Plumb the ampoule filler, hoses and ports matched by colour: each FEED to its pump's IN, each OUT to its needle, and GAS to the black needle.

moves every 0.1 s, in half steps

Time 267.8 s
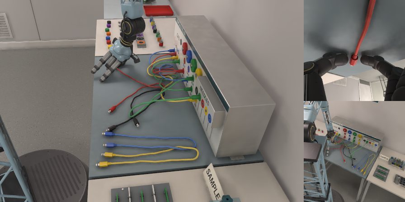C538 R456678546464591522441495420023t500476657i530626656m500522660r470625657e466501542

R500506500m500495500
R500506498t500503501m500495500
Rt500502501m500495500
Rt500503501m500495500
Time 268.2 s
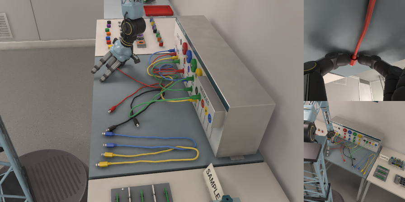C538 R456678546463590522441495420014t500479657i530626655m500517660r470625657e467502541

Rt500502499m500494497r500499501
Rt500511494i500495504m500480487r500495504
R500502498t500519488i500492507m500469476r500493506
R500494498t500521486m500467474r500492506
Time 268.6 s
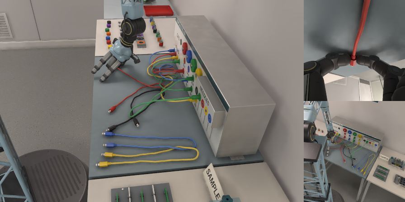C538 R456678546463590522441495420010t500480657i530625656m500513659r470621660e467502541

R500484500t500523485m500466475r500492506
R500476500i500493506r500492506
R500482500t500522486i500492506m500468477r500492505
Rt500519488i500492506m500472481r500492505
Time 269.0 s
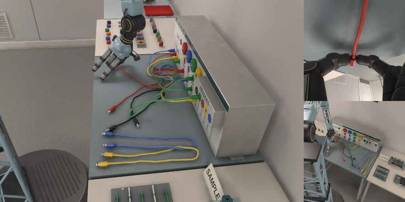C538 R456675546463590522441496420009t500481657i530618663m500513659r470613666e466498541

Rt500516490i500492506m500476485r500492505
Rt500513493i500492505m500481489r500492505
Rt500511494i500492505m500483491r500492505
R500498500i500492505r500491504
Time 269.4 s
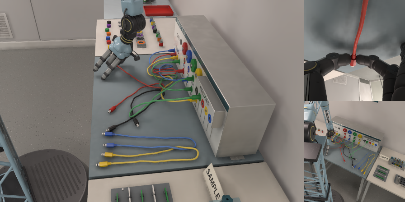C538 R456675546463590523441496420009t500481658i530607670m500513660r470602673e466498541

R500482500t500512493i500492504m500482490r500491504
R502460500t500515491i500494503m500478486r500494503
R506430497t500512492i500496502m500482489r500496502
R506404497500498500500t500511494i500496502m500483491r500499501
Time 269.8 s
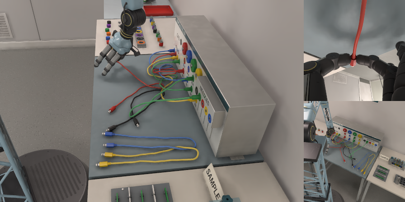C538 R456666546463590523440496420009t500481658i530600674m500513660r470594677e465490540

R506396497506478491500t500513492m500480488e466398494
R506402497517454481500t500516490m500477485r500501500e471396477
R507416497521440474500t500518488m500473482
R513432495521432470500t500520487i500499500m500470479
